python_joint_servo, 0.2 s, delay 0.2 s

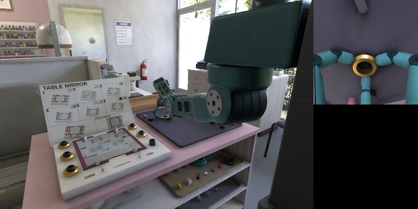R joints 14 65 41 -25 -75 -141, 691 -200 3, 0 0 -100, -60 80 0, 43, tips 0 -33 138, 25 14 136, -25 14 136. Torso joints 529. Base. Camera -177 359 427, 82 -48 -30, -51 -86 -2
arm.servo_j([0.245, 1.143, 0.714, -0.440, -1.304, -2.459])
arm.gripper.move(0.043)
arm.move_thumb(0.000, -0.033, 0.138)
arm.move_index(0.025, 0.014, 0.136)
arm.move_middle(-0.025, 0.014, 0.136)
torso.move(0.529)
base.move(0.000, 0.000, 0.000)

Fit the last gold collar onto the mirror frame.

arm.servo_j([0.245, 1.163, 0.738, -0.434, -1.346, -2.480])
arm.gripper.move(0.028)
arm.move_thumb(0.000, -0.028, 0.136)
arm.move_index(0.018, 0.010, 0.132)
arm.move_middle(-0.018, 0.011, 0.133)
